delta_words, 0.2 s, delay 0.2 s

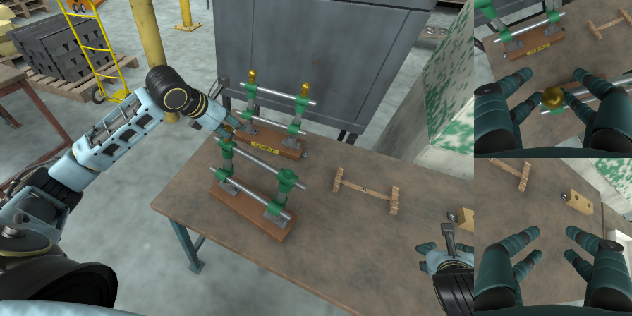R 482 529 171, 61 63 48, 79 -55 -28, 32, tips 19 -24 131, 19 24 131, -19 24 131, -19 -24 131. L -18 395 470, 51 75 42, 61 3 -79, 51, tips 18 34 131, 19 -34 132, -19 -21 130, -19 21 130. Base. Camera 720, 0 75 66, 100 0 0

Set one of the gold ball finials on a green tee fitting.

R away 1 close 1i500500500m500501499r500500500 L away 1 tipaway 0t500500500i500500500m500516494r500484494 B500500500
